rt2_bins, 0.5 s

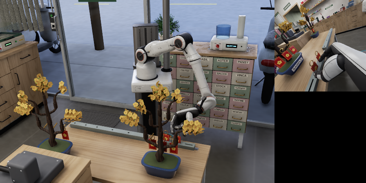R 586 201 67, 81 -27 -52, -32 -95 0, 27, tips 22 32 177, 22 100 178, 9 62 105, -14 57 93, -31 56 84. Base. Camera 2030 72 1033, -90 -7 -43, -5 100 -6

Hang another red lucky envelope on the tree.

0 130 126 126 128 128 128 204 128 128 128 128 128 128 128 128 128 128 128 128 128 128 128 128 128 128
